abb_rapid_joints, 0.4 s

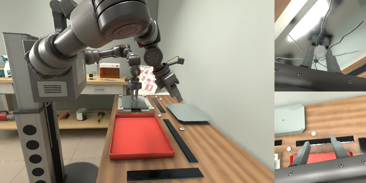R joints 119 48 -108 119 -72 -14 -20, 579 -309 204, 57 0 -82, 0 -100 0, 54. L joints 105 19 -112 110 -70 8 119, 482 140 57, 0 0 -100, 87 49 0, 30. Torso joints 669. Base. Camera 293 -803 366, 21 94 -26, 98 -21 4
T_ROB_R: MoveAbsJ [118.9,47.7,-107.7,119.4,-72.1,-14.3,-19.8], vmax, fine, tool0;
T_ROB_R: g_MoveTo 54.2;
T_ROB_L: MoveAbsJ [104.8,19.2,-111.5,109.8,-69.9,7.7,118.6], vmax, fine, tool0;
T_ROB_L: g_MoveTo 30.1;
Set_torso [668.9];
Set_base [0.0,0.0,0.0];

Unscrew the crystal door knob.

T_ROB_L: MoveAbsJ [105.1,19.1,-111.9,109.6,-69.6,8.0,160.2], vmax, fine, tool0;
T_ROB_L: g_MoveTo 0.0;
